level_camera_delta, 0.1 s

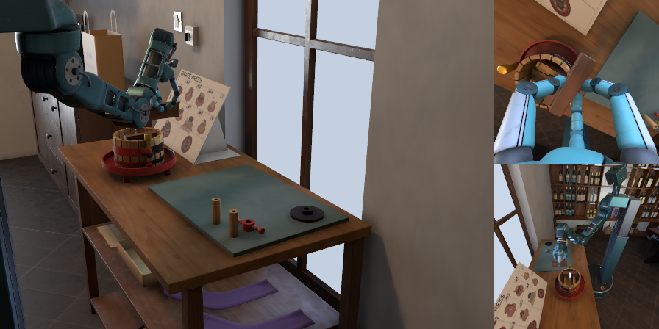R -273 443 1781, 8 99 13, 52 6 -85, 21, tips 0 -28 153, 13 7 148, -12 7 149. Base. Camera 678, 0 34 94, 100 0 0

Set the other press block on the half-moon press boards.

R453487516498500499486t500519492i489494494m513492492 B500500500
